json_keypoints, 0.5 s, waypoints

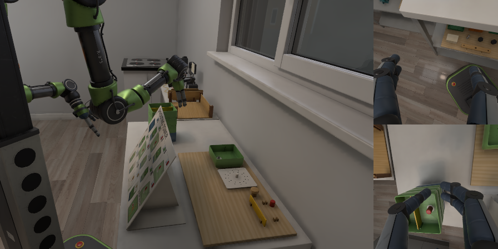R 563 -270 1108, 29 -5 -96, -70 -69 -18, 17, tips 0 -17 146, 12 17 147, -12 16 147. L 360 131 947, 51 -19 -84, -60 -77 -19, 126, tips 0 75 145, 12 -74 147, -12 -74 147. Base. Camera -433 -860 1513, 80 44 -41, 50 -86 5
{"right": {"points": [527.8, -265.0, 1223.1, 575.7, -257.7, 1111.7, 550.0, -283.2, 1105.1], "thumb": [0.0, -17.4, 145.7], "index": [11.5, 16.7, 147.0], "middle": [-11.5, 16.4, 146.8]}, "left": {"points": [299.4, 153.8, 1048.4, 316.1, 74.6, 933.5, 404.4, 187.7, 961.4], "thumb": [0.0, 75.2, 145.4], "index": [11.5, -74.1, 146.5], "middle": [-11.5, -74.1, 146.5]}, "base": [0.0, 0.0, 0.000]}

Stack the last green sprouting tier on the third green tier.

{"right": {"points": [501.2, -486.6, 1182.5, 533.6, -472.5, 1066.4, 506.4, -496.9, 1061.7], "thumb": [0.0, -17.1, 145.4], "index": [11.5, 16.2, 146.7], "middle": [-11.5, 16.9, 147.0]}, "left": {"points": [299.6, 153.5, 1048.3, 316.2, 74.4, 933.4, 404.5, 187.4, 961.2]}, "base": [0.0, -0.1, 0.000]}
